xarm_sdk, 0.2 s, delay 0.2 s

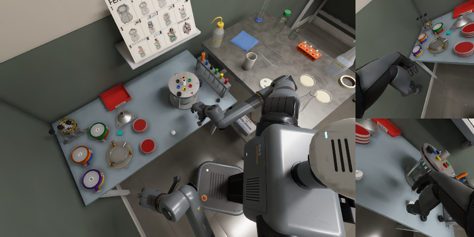R 332 -359 95, 1 0 -100, 67 -74 1, 44, tips 17 16 123, 26 77 125, 6 77 124, -13 40 67. L 475 132 245, 1 1 -100, -100 -3 -1, 37, tips 17 -20 124, 26 -73 125, 6 -73 125, -13 -40 66. Base. Camera 355 91 1043, 9 -39 -92, -98 -18 -2
right.set_servo_cartesian([332.2, -359.4, 94.9, 179.6, -0.1, 42.1])
right.set_gripper_position(389)
right.move_thumb(16.5, 16.4, 123.3)
right.move_index(26.3, 76.8, 124.8)
right.move_middle(5.6, 76.9, 124.3)
right.move_ring(-13.1, 40.0, 66.6)
left.set_servo_cartesian([475.1, 132.5, 245.3, -179.6, 0.7, -88.3])
left.set_gripper_position(325)
left.move_thumb(17.2, -20.0, 123.6)
left.move_index(25.9, -73.2, 124.8)
left.move_middle(5.6, -73.3, 125.0)
left.move_ring(-13.1, -40.5, 66.5)
base.move(0.0, 0.0, 0.0)

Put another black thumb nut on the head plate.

right.set_servo_cartesian([273.6, -420.3, 59.8, 179.6, -0.2, 41.3])
right.set_gripper_position(391)
right.move_thumb(16.6, 16.2, 123.3)
right.move_index(25.9, 76.8, 124.8)
right.move_middle(5.6, 77.0, 124.3)
right.move_ring(-13.2, 40.0, 66.7)
left.set_servo_cartesian([475.2, 132.5, 245.2, -179.6, 0.8, -88.3])
left.set_gripper_position(326)
left.move_thumb(17.3, -20.1, 123.6)
left.move_index(26.0, -73.5, 125.0)
left.move_middle(5.6, -73.1, 125.0)
left.move_ring(-13.2, -40.5, 66.6)
